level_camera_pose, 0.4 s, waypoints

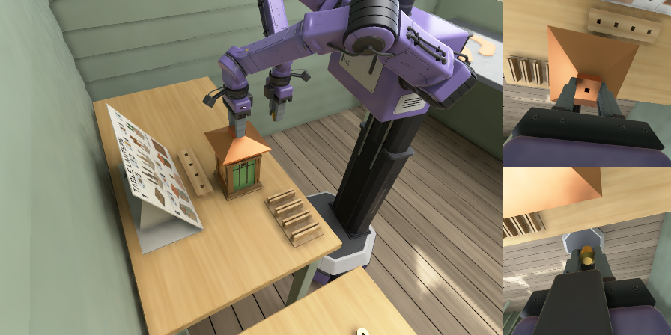R 98 585 821, 0 100 0, -44 0 90, 28. L -33 563 709, 0 100 -1, -44 1 90, 40. Base. Camera 806, 2 72 69, 100 -2 0
R524646455500600500456500590028 L492641427500600499456501590040 B500500500

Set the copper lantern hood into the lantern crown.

R525646455500600500456500590000 L492647427500600499456501590000
